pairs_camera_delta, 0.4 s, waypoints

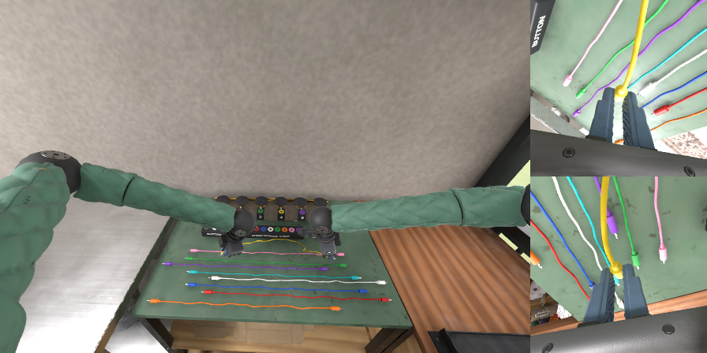R 252 303 777, 31 77 56, 10 -61 78, 11. L -159 295 793, -40 68 62, 38 73 -57, 11. Base. Camera 813, 0 -81 -58

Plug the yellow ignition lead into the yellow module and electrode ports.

R: position x=-106 y=-47 z=+12 rotation rx=+3.4 ry=-12.0 rz=+20.8 grip=-11 | L: position x=+25 y=-33 z=+11 rotation rx=+15.1 ry=-1.5 rz=-25.7 grip=-11 | base forward=+0 left=+0 turn_left=+0.0
